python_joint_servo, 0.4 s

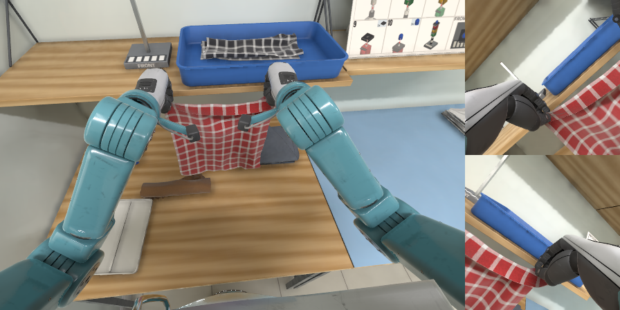R joints 35 17 -36 129 -14 -92 46, 515 -135 1170, 56 1 -83, 82 -15 55, 0, tips 15 46 121, 21 54 124, 4 56 124. L joints 33 9 -35 127 -16 -89 33, 515 100 1170, 55 0 -83, -83 0 -55, 0, tips 15 -42 123, 20 -56 125, 5 -54 124. Torso joints 419. Base. Head -6 52. Camera 111 -8 1469, 62 -6 -78, -10 -99 0
right.servo_j([0.617, 0.297, -0.633, 2.252, -0.249, -1.604, 0.797])
right.gripper.move(0.000)
right.move_thumb(0.015, 0.046, 0.121)
right.move_index(0.021, 0.054, 0.124)
right.move_middle(0.004, 0.056, 0.124)
left.servo_j([0.579, 0.158, -0.605, 2.219, -0.278, -1.546, 0.574])
left.gripper.move(0.000)
left.move_thumb(0.015, -0.042, 0.123)
left.move_index(0.020, -0.056, 0.125)
left.move_middle(0.005, -0.054, 0.124)
torso.move(0.419)
base.move(0.000, 0.000, 0.000)
head.move(-0.101, 0.900)

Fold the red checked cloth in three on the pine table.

right.servo_j([0.571, 0.392, -0.540, 2.290, -0.153, -1.563, 0.782])
right.move_thumb(0.017, 0.056, 0.117)
right.move_index(0.021, 0.048, 0.121)
right.move_middle(0.004, 0.052, 0.122)
left.servo_j([0.685, 0.156, -0.771, 2.142, -0.305, -1.604, 0.724])
left.move_thumb(0.017, -0.057, 0.117)
left.move_index(0.020, -0.044, 0.121)
left.move_middle(0.005, -0.050, 0.122)
